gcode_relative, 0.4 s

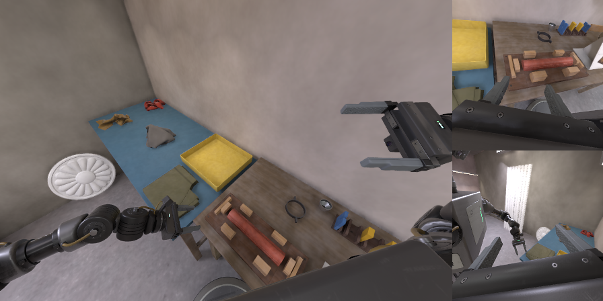R 299 -315 599, 32 95 -7, 91 -29 29, 110. L 395 48 179, 14 -79 -59, -98 -18 1, 72. Base. Camera 136 -19 773, 70 -16 -70, -23 -97 0

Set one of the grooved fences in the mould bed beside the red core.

M100 (base) -65.4 0.0 -0.2
